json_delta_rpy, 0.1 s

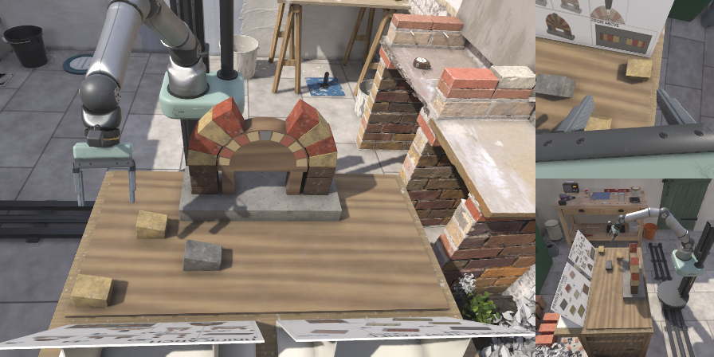R 778 -96 233, 51 -1 -86, 21 -97 14, 91. Base. Camera 1344 181 858, -71 9 -70, 6 100 7

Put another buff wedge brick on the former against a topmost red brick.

{"arm": {"position": {"x": 11.7, "y": -8.1, "z": -24.4}, "rotation": {"roll": 0.3, "pitch": -1.4, "yaw": -3.0}}}
